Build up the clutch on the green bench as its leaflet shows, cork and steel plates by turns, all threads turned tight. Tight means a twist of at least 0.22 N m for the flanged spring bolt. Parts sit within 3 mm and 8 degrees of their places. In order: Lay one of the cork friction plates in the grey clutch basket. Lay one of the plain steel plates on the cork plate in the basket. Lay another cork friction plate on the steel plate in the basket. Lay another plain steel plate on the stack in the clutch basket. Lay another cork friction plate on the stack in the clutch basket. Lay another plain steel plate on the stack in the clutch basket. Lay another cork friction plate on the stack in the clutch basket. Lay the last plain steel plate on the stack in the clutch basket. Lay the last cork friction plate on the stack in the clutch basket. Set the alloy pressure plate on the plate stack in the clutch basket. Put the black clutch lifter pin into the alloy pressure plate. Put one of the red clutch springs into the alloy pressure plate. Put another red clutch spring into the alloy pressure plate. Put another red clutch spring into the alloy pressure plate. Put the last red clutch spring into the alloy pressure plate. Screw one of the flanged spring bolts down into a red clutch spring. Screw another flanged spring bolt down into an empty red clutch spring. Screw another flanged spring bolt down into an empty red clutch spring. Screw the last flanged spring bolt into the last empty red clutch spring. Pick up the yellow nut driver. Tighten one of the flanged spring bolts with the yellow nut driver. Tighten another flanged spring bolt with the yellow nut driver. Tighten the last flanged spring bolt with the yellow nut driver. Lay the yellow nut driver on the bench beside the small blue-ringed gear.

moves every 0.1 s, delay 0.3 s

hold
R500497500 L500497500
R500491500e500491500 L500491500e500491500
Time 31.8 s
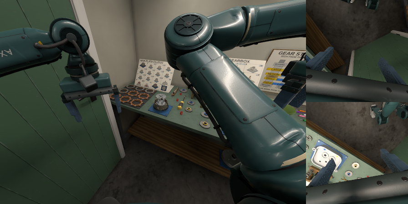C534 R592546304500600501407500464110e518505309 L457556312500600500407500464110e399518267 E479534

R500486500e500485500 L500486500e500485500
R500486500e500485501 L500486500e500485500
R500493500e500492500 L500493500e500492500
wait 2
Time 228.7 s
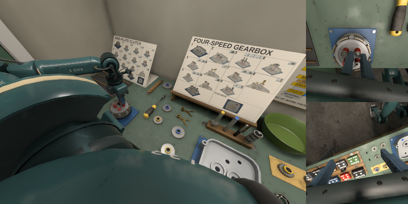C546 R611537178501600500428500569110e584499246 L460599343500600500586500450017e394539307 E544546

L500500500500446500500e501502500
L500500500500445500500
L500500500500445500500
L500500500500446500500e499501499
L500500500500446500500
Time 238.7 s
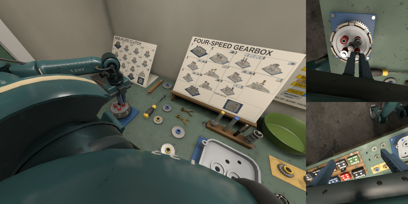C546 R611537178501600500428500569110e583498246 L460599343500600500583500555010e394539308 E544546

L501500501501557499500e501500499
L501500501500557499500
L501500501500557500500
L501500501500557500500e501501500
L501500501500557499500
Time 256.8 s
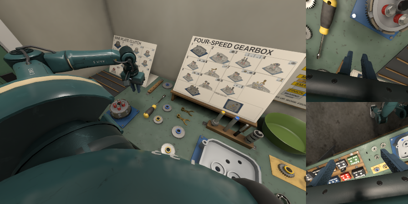C546 R611537178501600500428500569110e584498246 L480597368504598518403500523022e412539329 E544546

L529505541509471502500
L529507543508475502500
L529511544506481502500
L528514545504489501500
L527515545502495500500
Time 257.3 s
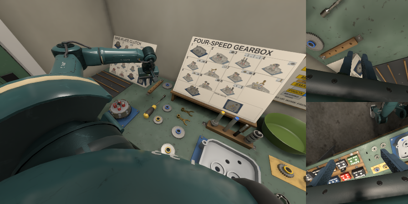C546 R611537178501600500428500569110e584499246 L496600389490594532405500470022e436540344 E544546

L525516544
L525516543
L521514537
L517511530
L510507518
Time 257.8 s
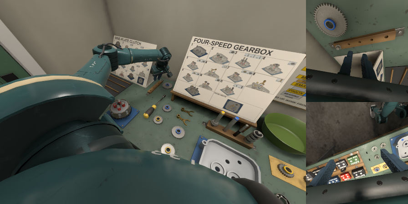C546 R611537178501600500428500569110e584499246 L510608413484593533410500456022e464545349 E544546

hold
hold
hold
hold
L500507500
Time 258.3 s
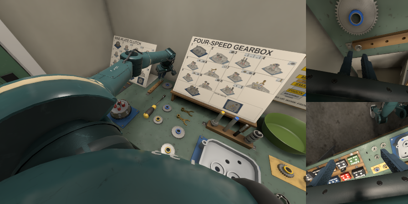C546 R611537178501600500428500569110e584499246 L516612423484593534410500456022e479548347 E544546

L500512500
L500513500
L499509500500500500478
L500505500
L500502500
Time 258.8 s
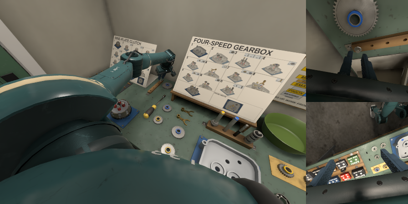C546 R611537178501600500428500569110e584499246 L516615423484593534410500457022e480550346 E544546

hold
L500499499
L500492500
L499484499
L494480490
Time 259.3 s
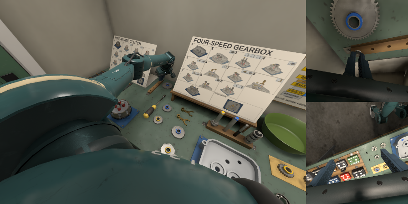C546 R611537178501600500428500569110e584499246 L516617423484593534410500457009e480550346 E544546

L486480479
L479482468
L476484460
L473485455499499500500
L471486453499497500500
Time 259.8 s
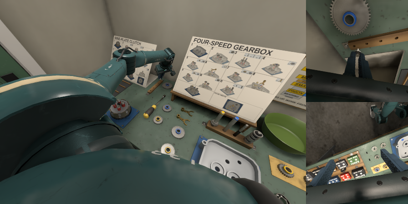C546 R611537178501600500428500569110e584499246 L513608417484593534410501457009e464544349 E544546

L468486454499492500500
L465486454499485501500
L462487456499478501500
L461489458500472500500
L461490460500468500500
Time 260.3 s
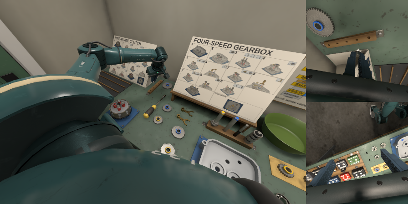C546 R611537178501600500428500569110e584499246 L496600391480593532415500447009e438540345 E544546

L461490460499467501500
L461490460499467501500
L461490459499467500500
L461491458500466500500
L460493458500466500500
